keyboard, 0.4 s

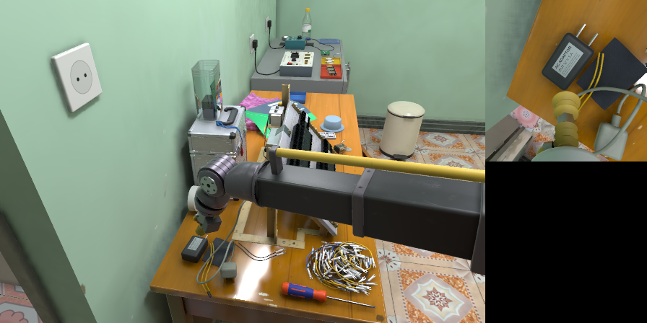R -118 559 580, -31 93 19, 86 19 47, 40. Camera 1415, -2 54 84, 100 4 0

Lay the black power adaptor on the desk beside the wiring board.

> a2 f6 w2
